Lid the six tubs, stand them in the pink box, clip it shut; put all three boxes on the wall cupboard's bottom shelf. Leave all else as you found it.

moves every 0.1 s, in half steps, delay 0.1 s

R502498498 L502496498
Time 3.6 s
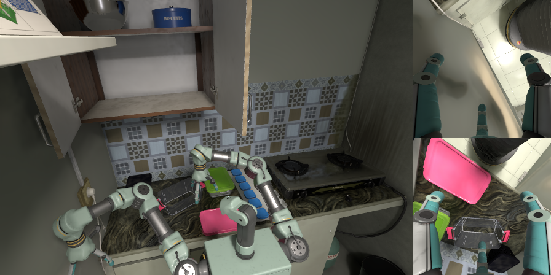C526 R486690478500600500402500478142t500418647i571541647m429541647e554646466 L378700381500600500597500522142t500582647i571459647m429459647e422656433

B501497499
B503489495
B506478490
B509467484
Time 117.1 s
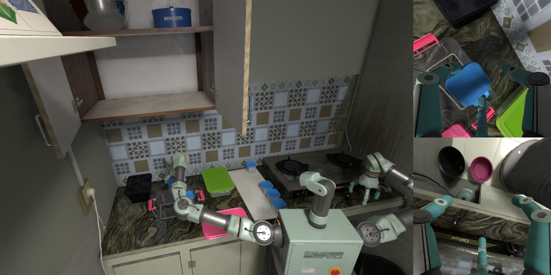C526 R710713483500600500400500504118t500433647i558534646m442534646e750680431 L437704527469585542491453588083t500549647i543475647m457475647e467683440

L427520476
L452518483
L474510489
hold
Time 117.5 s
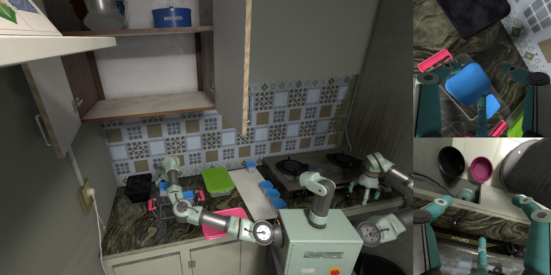C526 R710713483500600500400500504118t500433647i558534646m442534646e750679431 L426707524467585542491453588083t500549647i543475646m457475647e466685438

hold
Li492501500
hold
hold
hold
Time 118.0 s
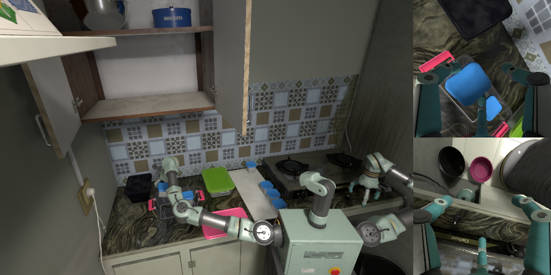C526 R710713483500600500400500504118t500433647i558534646m442534646e750679431 L425708523467585542492453588083t500549647i543475647m457475647e466686438

hold
L504496499m508502499
hold
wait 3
L500524498i491501499
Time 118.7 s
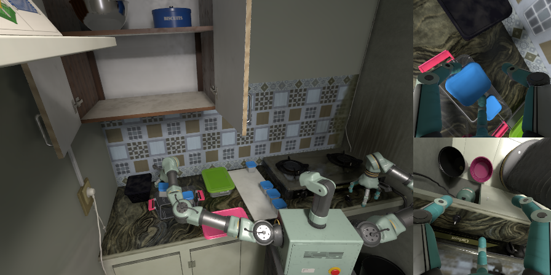C526 R710713483500600500400500504118t500433647i558534646m442534646e750679431 L425708523467585542491453588083t500549647i543475647m457476646e466686438

L500552498
L498578500498500502500
L498586500m508501500
L496590499
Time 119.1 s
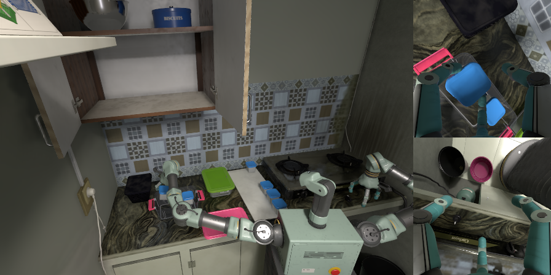C526 R710713483500600500400500504118t500433647i558534646m442534646e750679431 L425716524467585541492454588082t500549647i543475647m457476646e465688436

L498586500498500500500
L496568499
L496546497i492502499m509501499
L496528497
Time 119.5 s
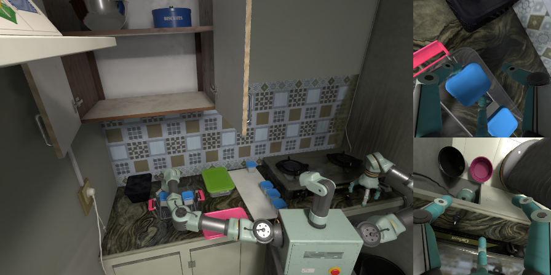C526 R710713483500600500400500504118t500433647i558534646m442534646e750679431 L424729524467585540492455589083t500549647i542475647m457475647e464693434

L498518498t500505500i496499500m506499500
L498512498t500507500i498498500m503497500
Li499497500m502497500
Li500498500m501498500
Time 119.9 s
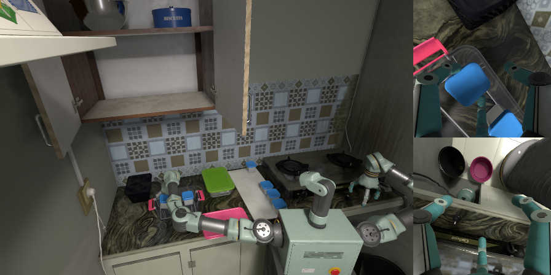C526 R710713483500600500400500504118t500433647i558534646m442534646e750679431 L423732524467585540492455589088t500554647i544474647m457473647e464694434

Li500498500m500498500
Li500499500m499499500
Li500499500m498499500
Li501499500m497499500
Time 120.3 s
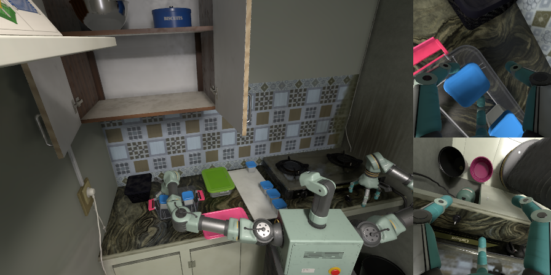C526 R710713483500600500400500504118t500433647i558534646m442534646e750679431 L423732524467585540492455589091t500556647i545472647m456472647e464694434

Lm497500500
Li502500500m497501500
Li502501500
hold
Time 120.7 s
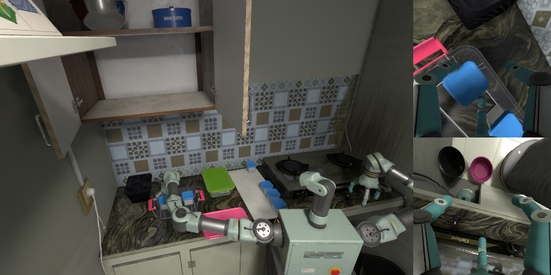C526 R710713483500600500400500504118t500433647i558534646m442534646e750679431 L423732524467585540492455589094t500556647i546472647m453472647e464694434

hold
L505484497i501500500
L509470498t500502500i503499500m498499500
L516444501
L524422505i502499500m498499500e507468516
L538408512502500500500
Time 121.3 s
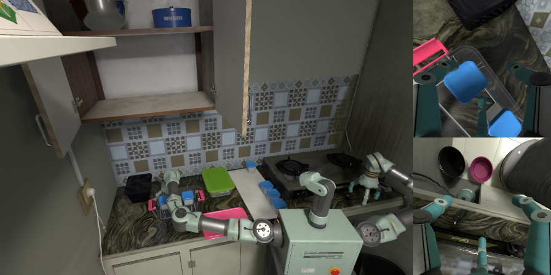C526 R710713483500600500400500504118t500433647i558534646m442534646e750679431 L424730524467585540492455589097t500557647i549472647m451472647e464693434

L557406521
L581428536506500499500
L604456553509502498500
L620480564511502496500
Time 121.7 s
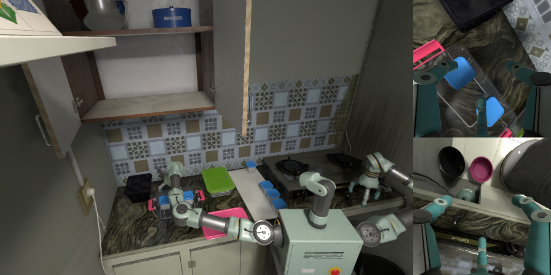C526 R710713483500600500400500504118t500433647i558534646m442534646e750680431 L431717527467585541492454588099t500557647i550472647m451472647e465688437

L627494570513502496500
L631498572513502496500
L632500573513502494500
L632500573513502494500
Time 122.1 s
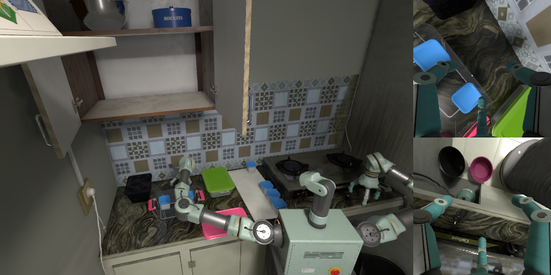C526 R710713483500600500400500504118t500433647i558534646m442534646e750680431 L449714538468583547492449585099t500557647i550472647m451472647e467685442

L633500571513502494500
L633502571515502497500
L632502573515502497500e537476570
L632502573515502497500
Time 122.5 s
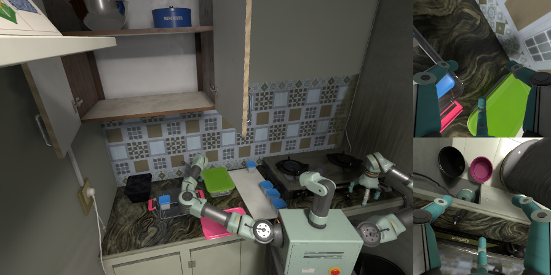C526 R710713483500600500400500504118t500433647i558534646m442534646e750680431 L469715549470580552491443582099t500557647i550472647m451472647e471682451

L632500573513502494500
L632500573513502494500
L632500573513504494500
L632502573513504496500
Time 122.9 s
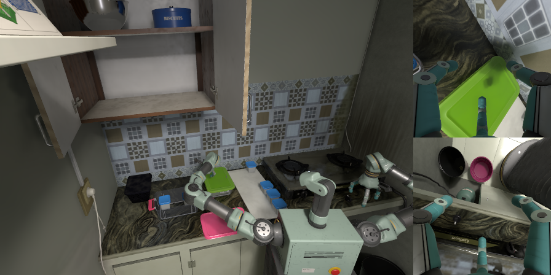C526 R710713483500600500400500504118t500433647i558534646m442534646e750680431 L489715561472577558491438578099t500557647i550472647m451472647e477679463

L631500572513502496500
L631502572513502496500
L631500572515502495500
L631500572515502495500
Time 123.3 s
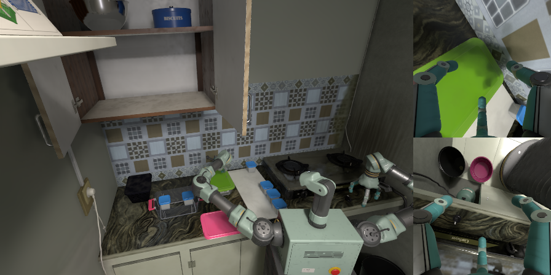C526 R710713483500600500400500504118t500433647i558534646m442534646e750680430 L509716573474573563490433574099t500557647i550472647m451472647e487678475

L631502572515502497500
L631500572513502496500
L631502572513502496500e606504574
L631502570513502496500
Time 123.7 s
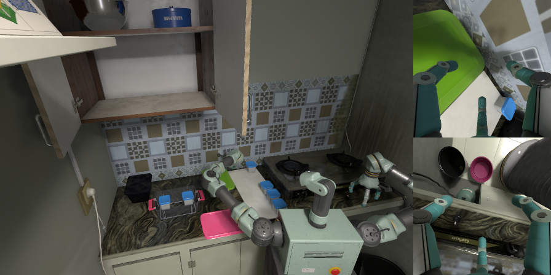C526 R710713483500600500400500504118t500433647i558534646m442534646e750680430 L528716585476569569490428569099t500557647i550472647m451472647e500678488

L631500570515502497500
L631500570515502497500
L631500572515502495500
L631500572513502494500
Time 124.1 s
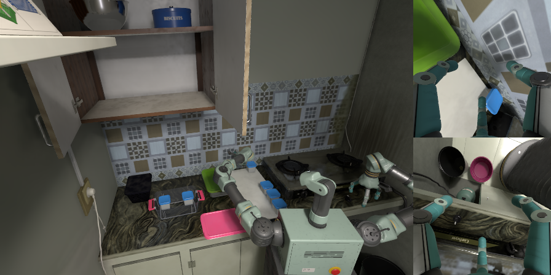C526 R710713483500600500400500504118t500433647i558534646m442534646e750679430 L548717596478564573489424564099t500557647i550472647m451472647e517679498

L627502572513502496500
L612508561513502496500
L596512551e626524521
L570512536509502498500
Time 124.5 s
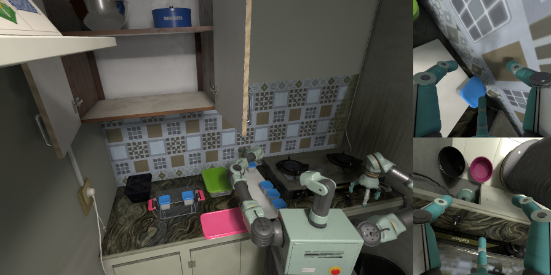C526 R711713483500600500400500504118t500433647i558534646m442534646e750679430 L568717608480560578488420559099t500557647i550472647m451472647e537683505

L548508526
L526502513
hold
hold
